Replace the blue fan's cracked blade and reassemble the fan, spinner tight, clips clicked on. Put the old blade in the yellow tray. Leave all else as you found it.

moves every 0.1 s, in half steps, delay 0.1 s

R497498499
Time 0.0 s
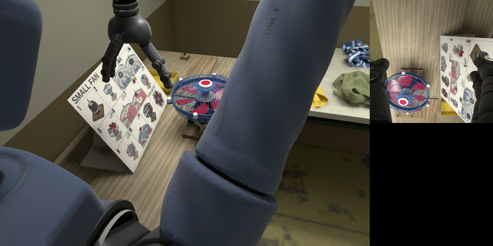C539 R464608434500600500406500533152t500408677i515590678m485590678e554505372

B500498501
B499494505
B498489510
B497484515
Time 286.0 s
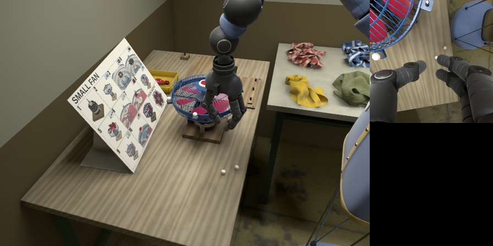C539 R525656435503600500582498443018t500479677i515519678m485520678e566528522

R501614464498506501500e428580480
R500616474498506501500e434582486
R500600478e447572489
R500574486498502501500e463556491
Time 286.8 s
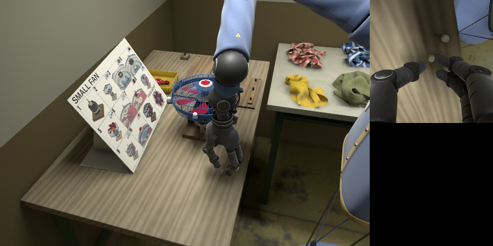C539 R524689426503600499579497438018t500479677i515519678m485520678e549547516

R501514497
R501530497499502503500
R501532497
R501524497500500500500
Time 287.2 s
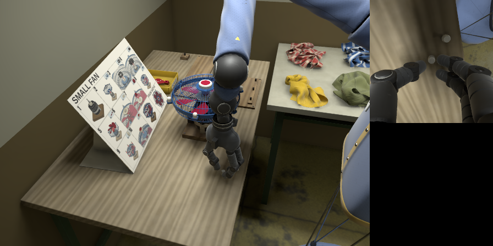C539 R524693426502600498578498438018t500479677i515519678m485520678e547551516

R502512496
hold
hold
hold
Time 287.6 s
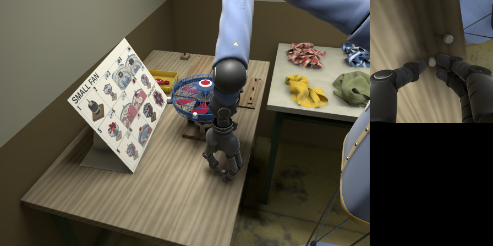C539 R524695426502600499578498438018t500479677i515519678m485520678e546552516

Rt500504500i500496500m500495500
Rt500505500i500495500m500494500
Rt500505500i500495500
Rt500503499i500499499m500498499
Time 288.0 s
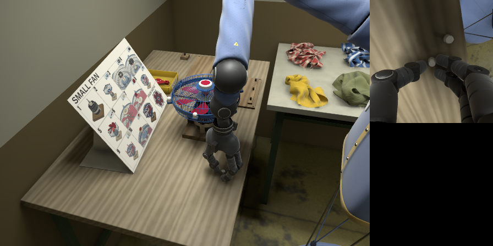C539 R524695426501600499578498438011t500482677i515515678m485515678e546552515

R503504498t500506498i500497499m500496498
Rt500508497i500494498m500494498
Rt500508497
Rt500506498
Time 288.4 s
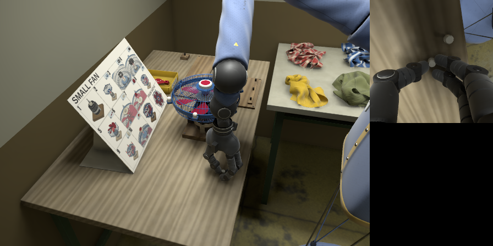C539 R524695426502600499578498438004t500485675i515515678m485510677e546552516

R502500496i500493498
R502486499
R502466499500498500500
R505436504500494500500i500492497e531452511
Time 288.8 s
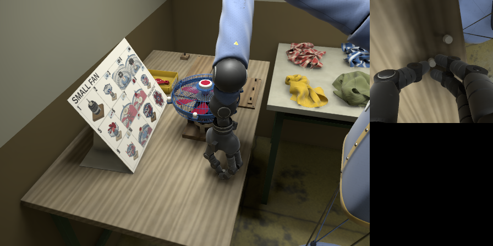C539 R524692426502600498579498438003t500486675i515515678m485509676e547550516

R507410507500490500500e545434514
R509390513500484500500e556426521
R511384521502478499500e564424525
R518388539501462497500e577426534
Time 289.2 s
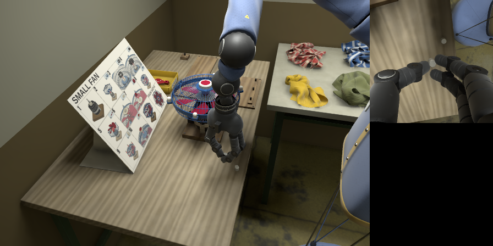C539 R526671430501600499585498448003t500486675i515515678m485508676e559534520

R527400556502446496500e586432542
R533406569502436496500e592436548
R536412574501430494500e595442548
R538436578501426494500e588458548
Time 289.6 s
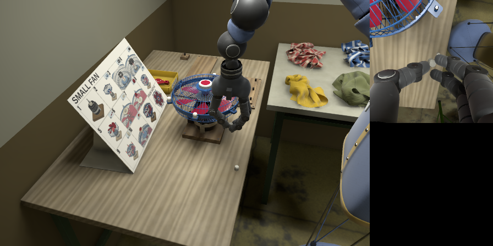C539 R532651444503600500599497490003t500486675i515515678m485508676e579520530

R539466575501426494500e573476543
R531492563501440494500e549490535
R522506545501456494500e528500525
R511508521501476497500
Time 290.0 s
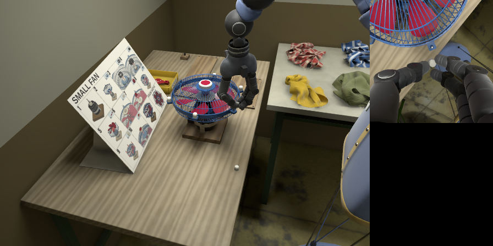C539 R539647458506600502594494534003t500486675i515515678m485508676e591517538

hold
R501498497
hold
Rt500503499i500491496
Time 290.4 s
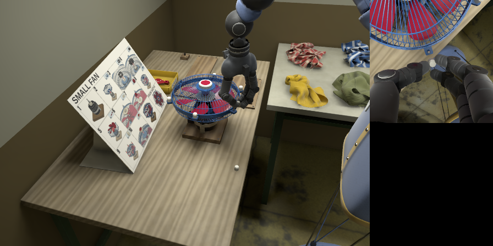C539 R540648459506600502593493537003t500486675i515515678m485508676e592517538

hold
R497500499505500497500
R489506505513500491500
R485510507517500489500
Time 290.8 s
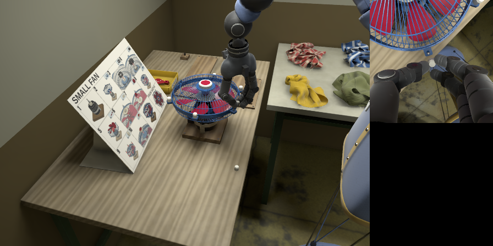C539 R539649460509599506593489536003t500485676i515514678m485508676e588516534

R489512505516500492500
R495512503511500495500
R500510500
R502506499
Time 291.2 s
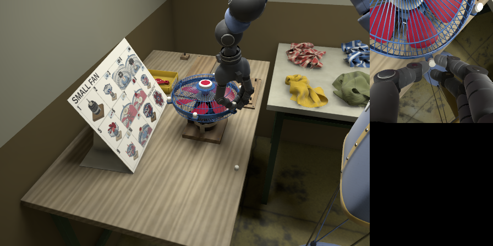C539 R537651461514598514592482535003t500485676i515514678m485508676e582515527

R502506499
R501508497
R500510496
R501508497
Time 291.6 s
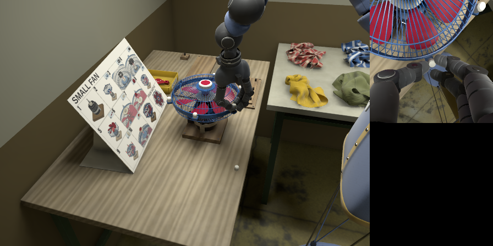C539 R537653461513598514592482535003t500485676i515514678m485508676e581516527

hold
hold
R502498496
hold
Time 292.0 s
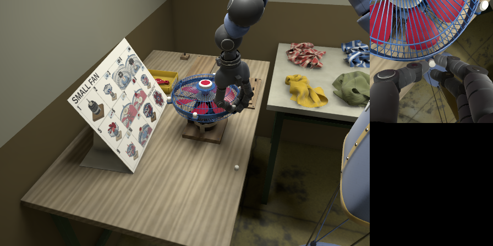C539 R537654461513598514592482535003t500485676i515514677m485508676e581517527

Rt500502500i500496499
Rt500501500i500499500
Rt500499500i500502500m500502500
Rt500497499i500503499m500503500
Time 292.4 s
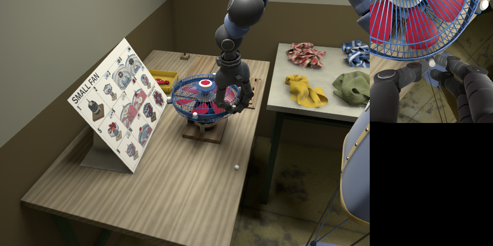C539 R537654461513598514592482535005t500485676i515515678m485509676e580517527

Rt500496499i500503499m500505500
Rt500497500i500503500
Rm500506501
Rt500499501m500506501
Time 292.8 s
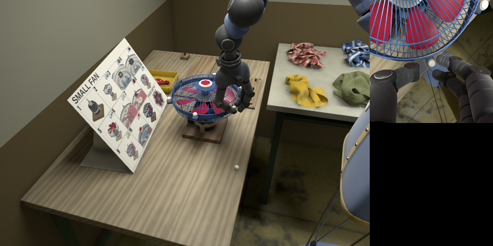C539 R537654461513598514592482535013t500481676i515518677m485514676e580517527

R502490499t500499501
R504474500m500503501e519486504
R512468507494500506500t500499500m500502501e550476522
R523474514484500515500e584488567
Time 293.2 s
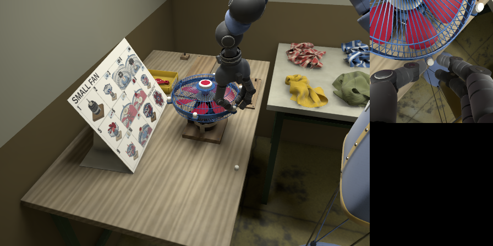C539 R538650462512599512592484535016t500480676i515519678m485518678e586514529

R529486519480500520500e591512596
R522498516483500518500e565526582
R510510508489500509500e531526552
R501516497
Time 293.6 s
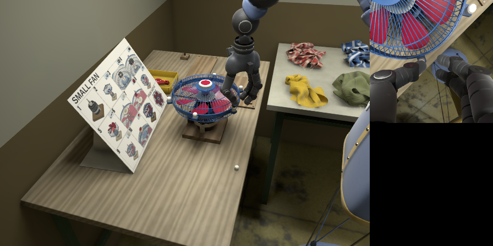C539 R542650465500600501593500537017t500479676i515519678m485519678e599516544

R498518494
R502520496
R506522498t500497502
R506522498t500495503
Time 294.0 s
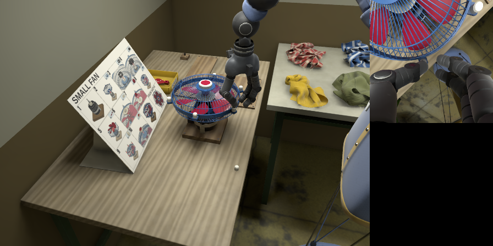C539 R541652465499600500593501536014t500482674i515519678m485519678e599518545

R506522498t500495504
Rt500494504
Rt500493505
R506514498
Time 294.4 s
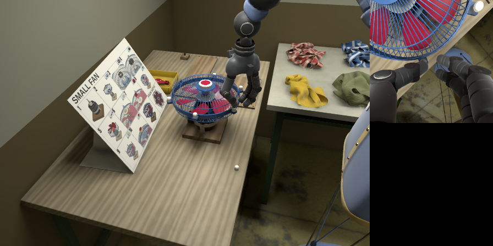C539 R541652465498600499593502536014t500483674i515519678m485519678e599518546

R506498498t500492505
R504482488502494496500t500491505
R497466462502478496500e492472465
R490464433502460496500t500499500
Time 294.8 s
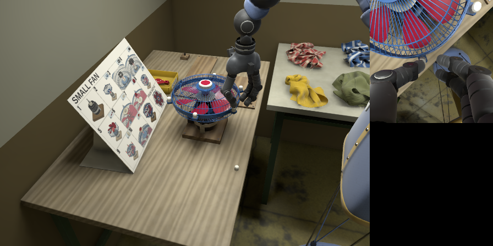C539 R541648462499600500590501543022t500474680i515519678m485519678e599515542

R485490403503442498500t500504497
R484530394503436498500t500505497e411496417
R485568410502444496500e399520424
R488594434501458497500e401544445
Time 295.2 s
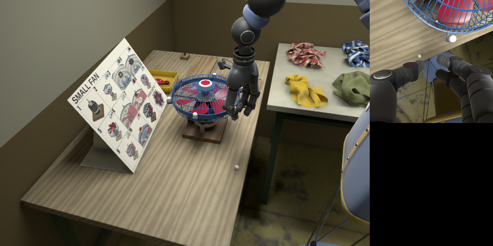C539 R538653442501600503565497576018t500478677i515519678m485519678e582513524

R495610451497470499500e404560462
R499614465498478501500e411568469
R499612477499486503500e418574476
R499602484499490503500e433572484
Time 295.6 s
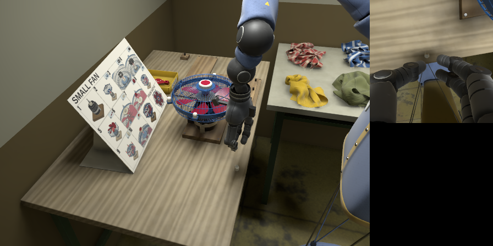C539 R536677434502600503550496587018t500479677i515519678m485519678e562526515

R500576488498494501500
R500548493
R502520496
R502504499501500502500
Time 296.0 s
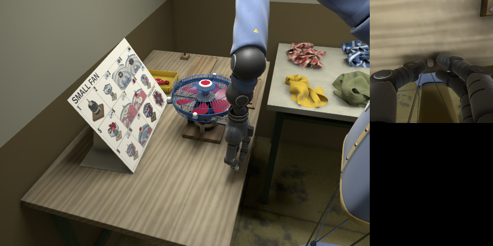C539 R536689433502600502548497588018t500479677i515519678m485519678e554535513

hold
hold
R499516498
R498530497498500501500
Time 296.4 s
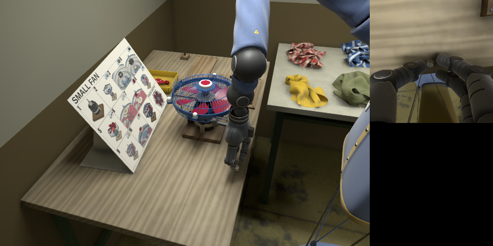C539 R536690433501600503547497588018t500479677i515519678m485519678e554536512

R498534497
R500524500
R503514498
hold
